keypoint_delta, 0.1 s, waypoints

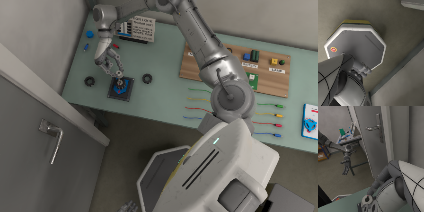R -168 996 440, 53 69 -50, -71 3 -71, 10, tips 15 29 134, 17 63 136, 7 48 68, -11 47 60. L -122 1192 -96, 63 -2 78, -13 -99 9, 104, tips 9 10 133, 25 -112 135, 6 -113 135, -11 -113 131. Base. Camera 1920, 1 96 28, 100 -1 0

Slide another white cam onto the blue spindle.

R489500482509500518529500528t501515496i502486495m500500500r500500500 L500500500501500500500500501m500500500 B499500500
